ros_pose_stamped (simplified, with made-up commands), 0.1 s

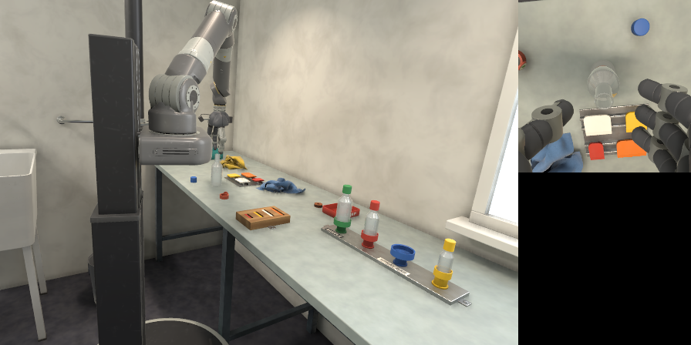R 285 546 193, 0 2 -100, -13 99 2, 68, tips 0 -47 176, 30 44 178, 0 45 179, -30 44 178. Base. Camera 22 -997 482, 29 92 -25, 96 -28 7
pose: {position: {x: 0.2847, y: 0.5457, z: 0.1932}, orientation: {x: -0.063, y: 0.998, z: 0.010, w: 0.001}}
gripper: {position: 0.0684}
thumb: {thumb_x: 0.0000, thumb_y: -0.0469, thumb_z: 0.1761}
index: {index_x: 0.0303, index_y: 0.0442, index_z: 0.1783}
middle: {middle_x: 0.0000, middle_y: 0.0448, middle_z: 0.1785}
ring: {ring_x: -0.0303, ring_y: 0.0444, ring_z: 0.1784}
base: {forward: 0.0000, left: 0.0000, turn_left: 0.000}

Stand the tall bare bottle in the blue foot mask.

pose: {position: {x: 0.2847, y: 0.5459, z: 0.1750}, orientation: {x: -0.063, y: 0.998, z: 0.011, w: 0.000}}
gripper: {position: 0.0680}
thumb: {thumb_x: 0.0000, thumb_y: -0.0465, thumb_z: 0.1760}
index: {index_x: 0.0303, index_y: 0.0442, index_z: 0.1786}
middle: {middle_x: 0.0000, middle_y: 0.0450, middle_z: 0.1785}
ring: {ring_x: -0.0303, ring_y: 0.0443, ring_z: 0.1785}
